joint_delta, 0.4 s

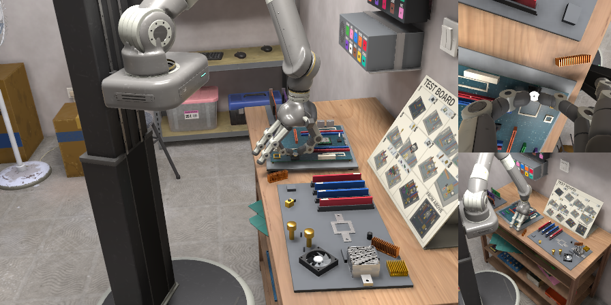R joints -61 54 -40 126 60 39 104, 416 154 43, -6 -4 -100, -85 -53 7, 12, tips 0 -19 158, 30 114 166, 0 16 160, -30 113 166. Torso joints 879. Base. Camera 713 -1104 717, -33 83 -46, 94 34 -7

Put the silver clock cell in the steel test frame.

R506510508496514495497496t500502500i500500500m500498499r500500499 B500500500
